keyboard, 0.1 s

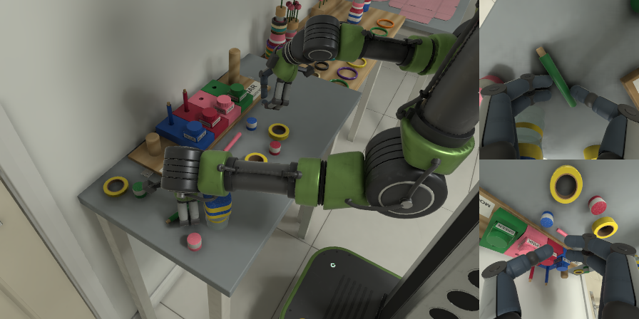R 85 579 759, -35 93 -9, 32 3 -95, 15, tips 0 -16 128, 12 15 130, -12 15 130. L -95 689 487, -1 100 1, -20 -1 98, 24, tips 0 24 129, 12 -17 131, -12 -17 131. Base. Camera 689, 2 72 69, 100 -3 0

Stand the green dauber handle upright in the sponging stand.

R> z2 L> x8 thumb 0 -2 0 index 0 1 0 middle 0 1 0
